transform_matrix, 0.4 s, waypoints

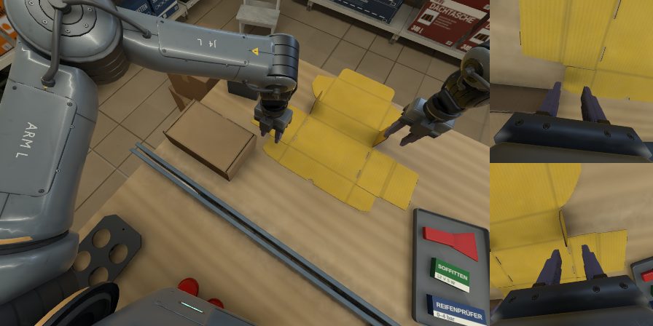R 632 -311 964, 1 2 -100, -25 -97 -2, 40. L 530 44 927, -3 -10 -99, -25 -96 10, 40. Base. Camera 213 19 1466, 34 12 -93, 34 -94 0
right matrix: 0.968 -0.251 0.008 0.632 -0.251 -0.968 0.020 -0.311 0.003 -0.021 -1.000 0.964; gripper: 0.040
left matrix: 0.968 -0.249 -0.029 0.530 -0.250 -0.963 -0.096 0.044 -0.004 0.100 -0.995 0.927; gripper: 0.040
base: 0.000 0.000 0.000

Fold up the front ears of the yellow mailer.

right matrix: 0.970 -0.243 0.020 0.534 -0.244 -0.967 0.071 -0.311 0.002 -0.073 -0.997 0.949
left matrix: 0.967 -0.254 -0.028 0.530 -0.256 -0.961 -0.101 0.043 -0.002 0.105 -0.994 0.914
